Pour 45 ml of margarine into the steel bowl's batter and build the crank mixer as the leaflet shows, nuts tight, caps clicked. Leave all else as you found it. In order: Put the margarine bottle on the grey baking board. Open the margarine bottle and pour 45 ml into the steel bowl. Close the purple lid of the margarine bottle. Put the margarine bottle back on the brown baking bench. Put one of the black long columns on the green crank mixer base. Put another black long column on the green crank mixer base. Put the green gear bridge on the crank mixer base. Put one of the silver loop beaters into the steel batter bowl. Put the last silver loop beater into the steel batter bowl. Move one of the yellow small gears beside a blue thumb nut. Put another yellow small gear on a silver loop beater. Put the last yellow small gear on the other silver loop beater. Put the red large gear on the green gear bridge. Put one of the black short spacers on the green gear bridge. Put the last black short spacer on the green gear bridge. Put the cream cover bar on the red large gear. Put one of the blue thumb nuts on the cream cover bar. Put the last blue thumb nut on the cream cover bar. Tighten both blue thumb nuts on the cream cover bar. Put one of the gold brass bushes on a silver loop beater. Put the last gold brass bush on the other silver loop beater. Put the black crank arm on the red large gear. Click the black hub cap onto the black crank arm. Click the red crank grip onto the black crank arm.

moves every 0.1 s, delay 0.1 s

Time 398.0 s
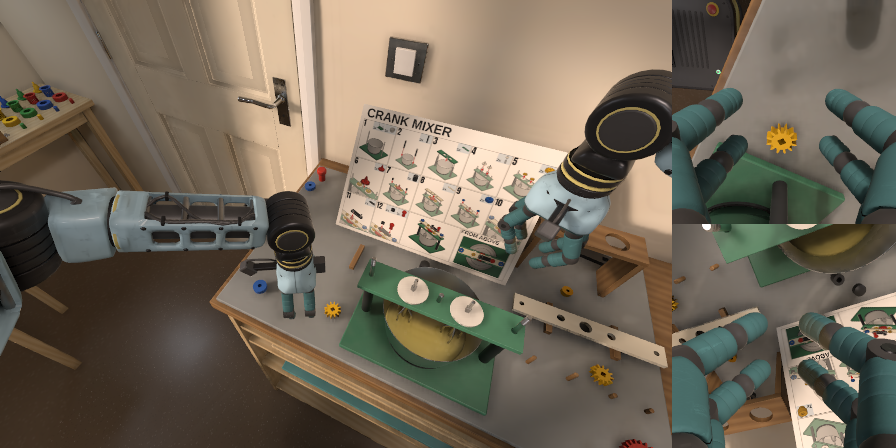C550 R580596324500600501425500566020t519482630i519518630m481518631r481482631e624549262 L490645326499600499496501600053t519534631i519465631m481466631r481534631e422566304 E500550

R517495500499498500500 L519513499
hold
hold
R498499499
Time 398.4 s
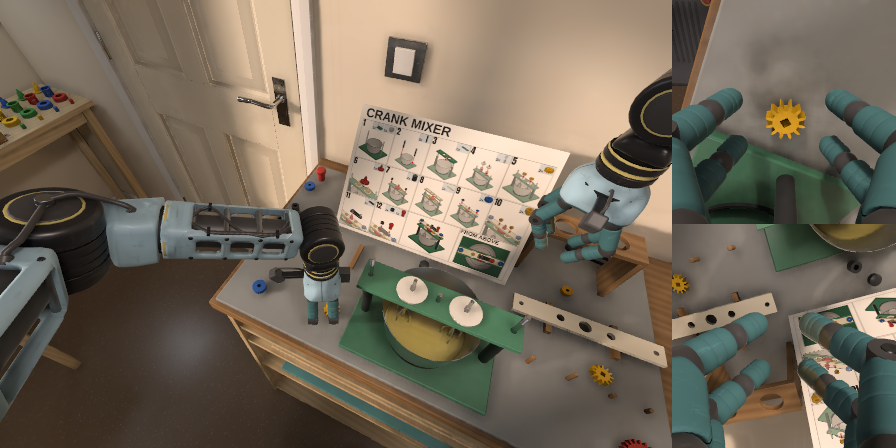C550 R584595325500600500424500565020t519482630i519518630m481518631r481482631e624549260 L495649326500600500498500600053t519534631i519465631m481465631r481534631e426568304 E500550

hold
hold
hold
R498499499
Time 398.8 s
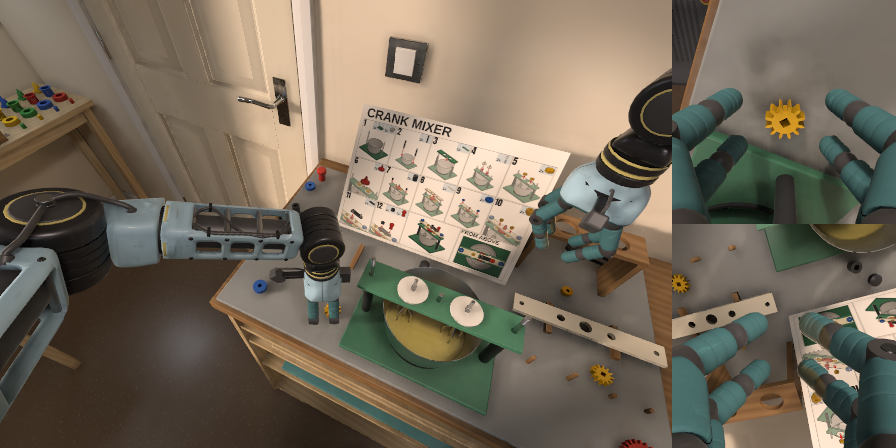C550 R585595325500600500424500565020t519482630i519518630m481518631r481482631e625549260 L495649326500600500498500600053t519534631i519465631m481465631r481534631e426568304 E500550

R497499499
hold
hold
hold
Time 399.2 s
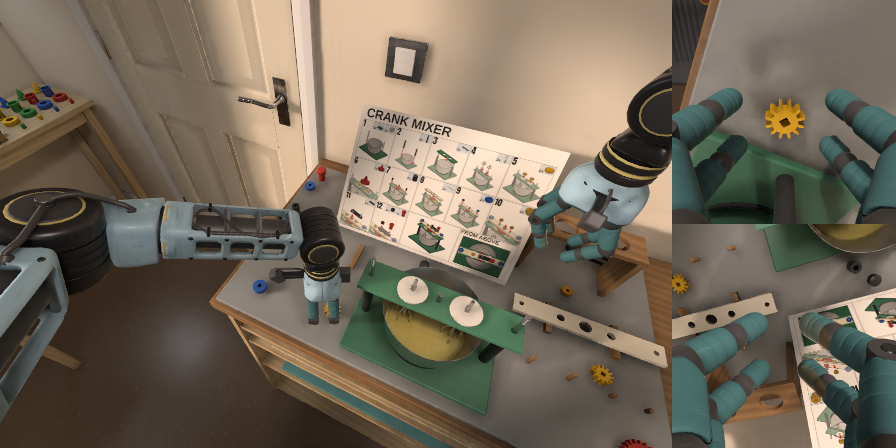C550 R584595325500600500424500565020t519482630i519518630m481518631r481482631e625549260 L495649326500600500498500600053t519534631i519465631m481466631r481534631e426568304 E500550

hold
hold
hold
hold
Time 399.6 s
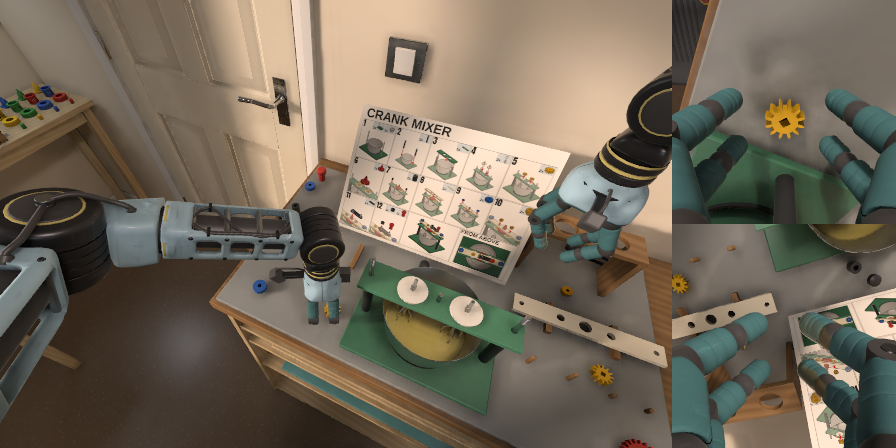C550 R584595325500600500424500565020t519482630i519518630m481518631r481482631e625549260 L495649326500600500498500600053t519534631i519465631m481465631r481534631e426568304 E500550

hold
hold
hold
hold
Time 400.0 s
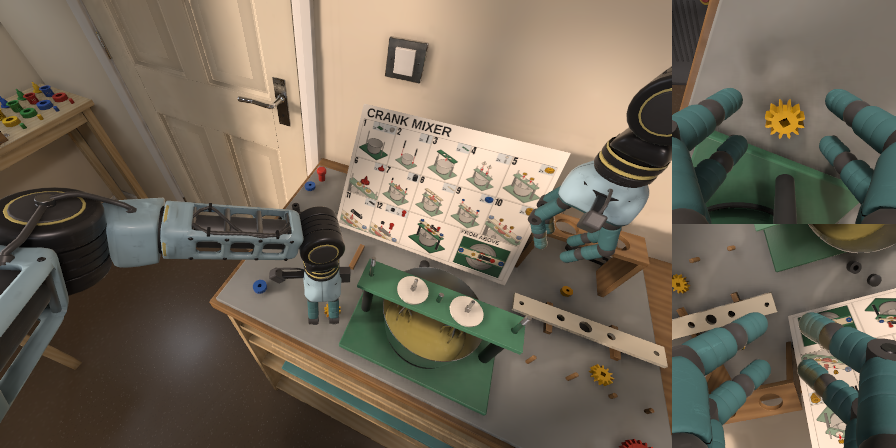C550 R584595325500600500424500565020t519482630i519518630m481518631r481482631e625549260 L495649326500600500498500600053t519534631i519465631m481465631r481534631e426568304 E500550

hold
hold
hold
hold
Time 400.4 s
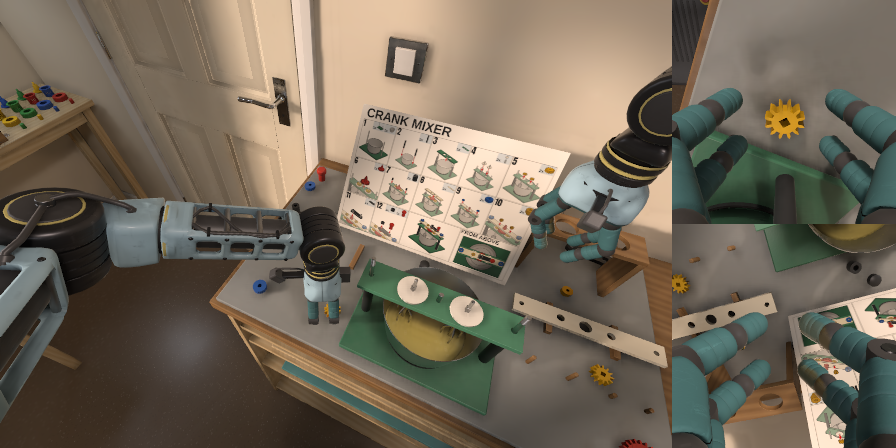C550 R584595325500600500424500565020t519482630i519518630m481518631r481482631e625549260 L495649326500600500498500600053t519534631i519465631m481465631r481534631e426568304 E500550

hold
hold
hold
hold
